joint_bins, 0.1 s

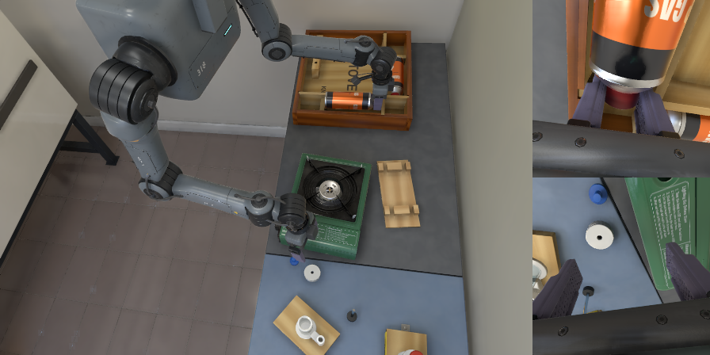R joints -13 5 -6 103 -13 -81 20, 383 -212 147, 16 0 -99, 0 100 0, 94. L joints 3 7 24 75 -28 -78 19, 415 417 88, 2 1 -100, -26 97 0, 34. Torso joints 678. Base. Camera 576 -583 1262, -31 41 -86, 90 41 -13

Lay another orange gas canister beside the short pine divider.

128 128 128 128 128 128 128 255 131 130 127 120 129 131 127 0 128 128 128 128
